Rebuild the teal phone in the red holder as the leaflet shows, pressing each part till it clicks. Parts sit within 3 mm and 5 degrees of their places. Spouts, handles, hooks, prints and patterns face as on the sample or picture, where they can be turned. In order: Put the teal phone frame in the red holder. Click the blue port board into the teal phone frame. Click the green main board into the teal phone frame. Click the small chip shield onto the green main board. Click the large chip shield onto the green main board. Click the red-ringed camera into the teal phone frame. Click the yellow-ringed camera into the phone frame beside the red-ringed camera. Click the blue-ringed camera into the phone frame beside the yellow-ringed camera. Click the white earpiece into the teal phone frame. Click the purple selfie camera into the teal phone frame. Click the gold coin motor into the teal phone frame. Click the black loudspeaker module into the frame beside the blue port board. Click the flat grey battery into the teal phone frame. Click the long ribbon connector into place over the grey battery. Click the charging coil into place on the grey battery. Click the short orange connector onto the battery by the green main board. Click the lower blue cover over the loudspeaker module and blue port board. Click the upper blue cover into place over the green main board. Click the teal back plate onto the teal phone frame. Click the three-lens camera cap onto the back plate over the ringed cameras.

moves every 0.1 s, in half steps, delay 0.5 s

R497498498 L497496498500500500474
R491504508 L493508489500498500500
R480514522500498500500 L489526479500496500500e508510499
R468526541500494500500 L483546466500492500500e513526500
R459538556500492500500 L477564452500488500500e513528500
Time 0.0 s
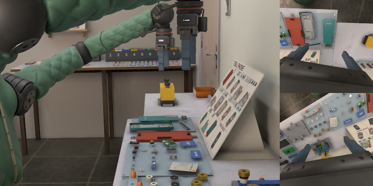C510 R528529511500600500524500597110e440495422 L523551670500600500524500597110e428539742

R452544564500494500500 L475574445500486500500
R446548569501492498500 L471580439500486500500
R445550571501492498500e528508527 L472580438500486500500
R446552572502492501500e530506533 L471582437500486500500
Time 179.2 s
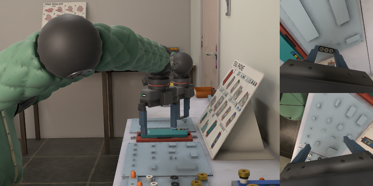C510 R511584555500600500579500561110e461508440 L539599649500600500570500572051e446546735

L490498454500538500500
L488498453500538500500
L487498455498536499500e528482477
L488500457498534499500
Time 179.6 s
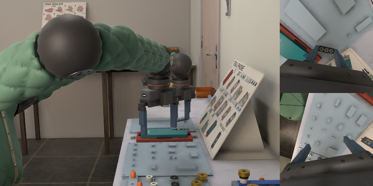C510 R511584555500600500579500561110e461508440 L537598640500600500587500549051e451543732

L490500461500532500500
L492502471500524500500
L495500481500516500500
L496498489500508500500
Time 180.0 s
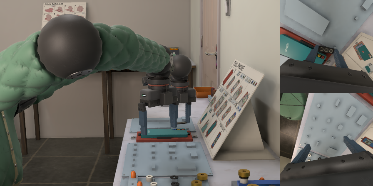C510 R511584555500600500579500561110e461508440 L535599630500600500597500523051e456541728

hold
hold
hold
L498500499
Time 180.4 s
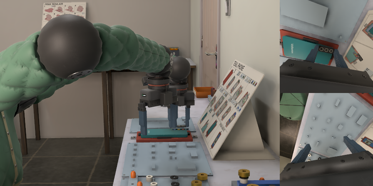C510 R511584555500600500579500561110e461508440 L533600622500600500600500500051e460538725

L498502499
L498504499
L498502499
L497500500
L496498499500502500503
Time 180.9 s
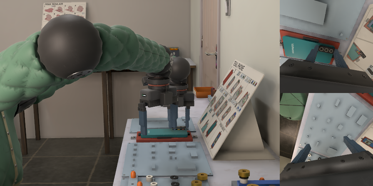C510 R511584555500600500579500561110e461508440 L533600621500600500600500496051e461538724

hold
hold
L498496499
hold
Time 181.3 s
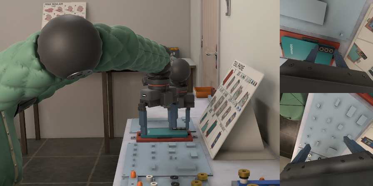C510 R511584555500600500579500561110e461508440 L533601621500600500600500496051e461538724

hold
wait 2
L498492499
L498488499500500500460
L498490499500500500460
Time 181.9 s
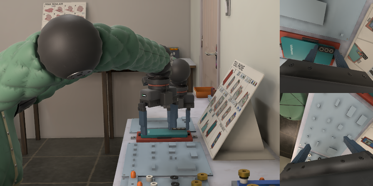C510 R511584555500600500579500561110e461508440 L533601621500600500600500496054e461538724

L498494499500500500460
hold
hold
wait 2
L497496498501500498465
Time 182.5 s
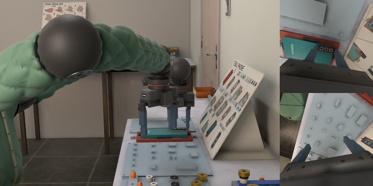C510 R511584555500600500579500561110e461508440 L533600621500600500600500495054e461538724

hold
hold
L497496500
hold
